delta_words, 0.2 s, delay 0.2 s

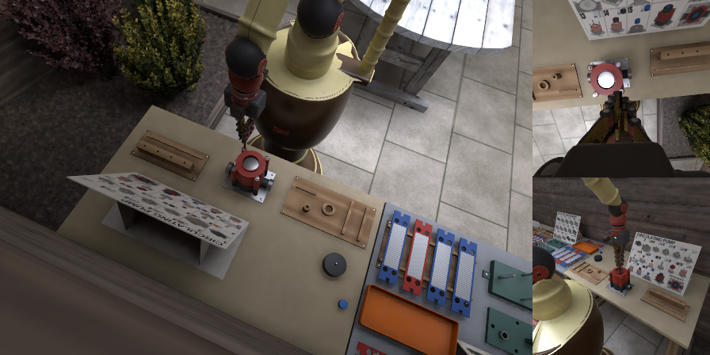R -1 730 474, 1 100 0, -89 0 45, 4. Base. Camera 1756, 8 91 42, 100 -8 0

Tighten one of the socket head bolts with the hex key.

R left 3 down 3 away 6 cw 56 close 4 B500500500
